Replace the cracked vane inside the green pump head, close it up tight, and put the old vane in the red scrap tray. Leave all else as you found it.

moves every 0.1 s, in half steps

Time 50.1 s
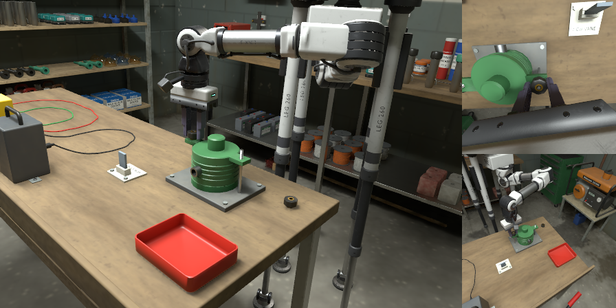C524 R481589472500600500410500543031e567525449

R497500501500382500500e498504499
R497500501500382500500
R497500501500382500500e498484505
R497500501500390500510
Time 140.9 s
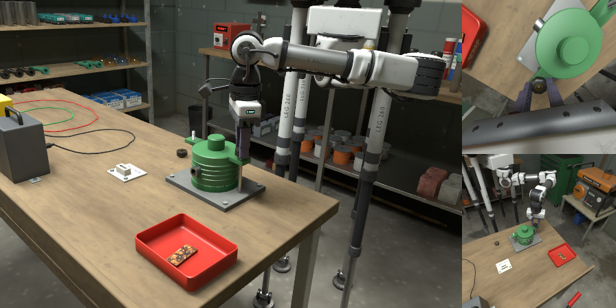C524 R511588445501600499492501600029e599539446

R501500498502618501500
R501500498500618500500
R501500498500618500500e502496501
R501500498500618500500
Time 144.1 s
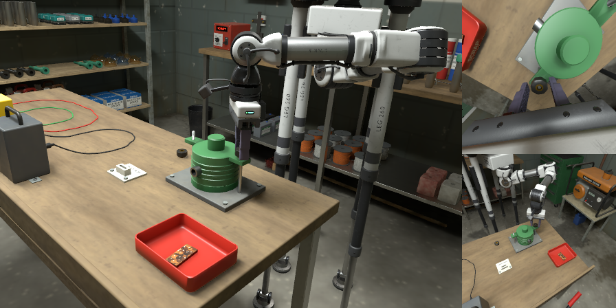C524 R511588445501600500472500596041e600525449

R500500500498384499500e502498501
R500500500498382499500
R500500500500382500500e502500501
R501498498500382500500e503506499
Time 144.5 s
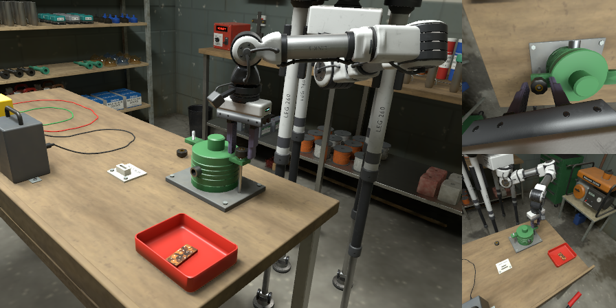C524 R511588445501600500410501544041e600524450

R500500500500382500500
R500500500498382499500e503502499
R500500500498384499500e499506497
R499500502500384500500
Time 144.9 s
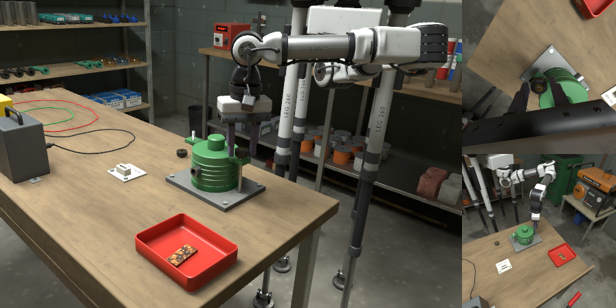C524 R511588445501600500407501463041e600525449

R500502500500382500500
R500500500498390499500e495470511
R500500500498430499500
R500500500500472500500
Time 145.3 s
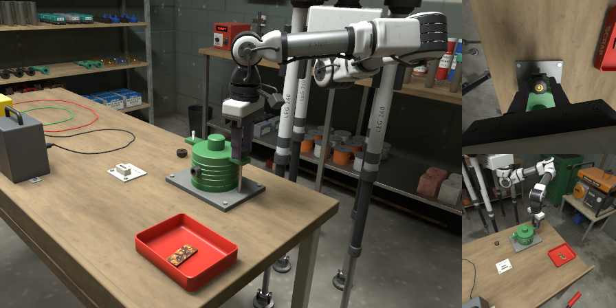C524 R511588445501600499454500411041e599520451

R500500500
R500500500500500500480
hold
hold
hold
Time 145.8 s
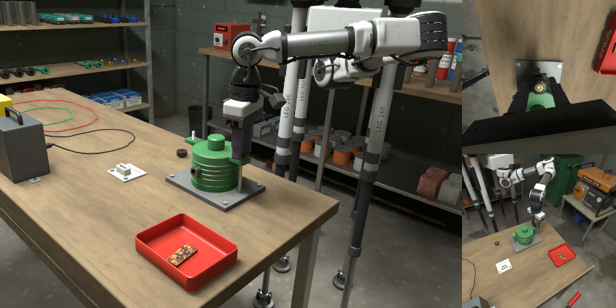C524 R511588445501600499456500410037e599520451

hold
hold
hold
hold
R500500500500546500500
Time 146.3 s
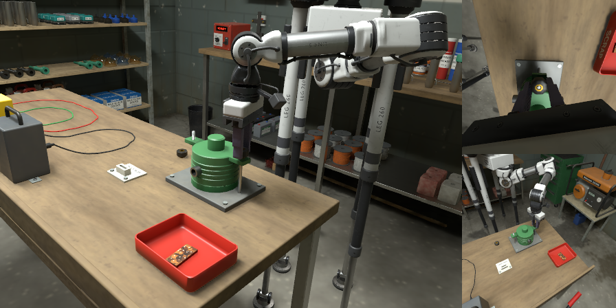C524 R511588445501600499454500411030e599520451

R500500500502592501500
R500500500502616501500
R500498500500616500500
R501498498500618500500
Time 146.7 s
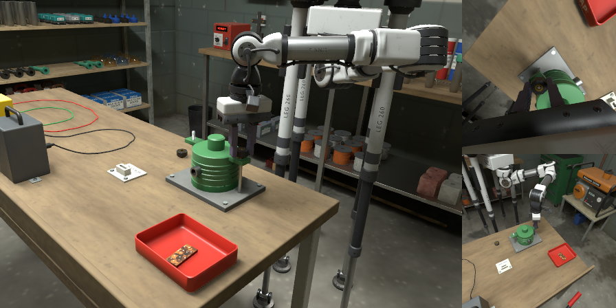C524 R511589445501600500404500472030e600526449

R501498498500618500500
R501498498500618500500
R501498498500616500500
R501498498500616500500e500534491
